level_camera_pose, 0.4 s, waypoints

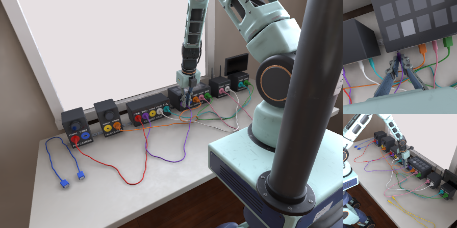R 30 461 903, -11 97 23, 89 -1 45, 10. Base. Camera 1303, -5 50 87, 100 10 0
R507615476489597523589499545010 B500500500

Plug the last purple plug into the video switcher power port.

R505615479488596525589499545000
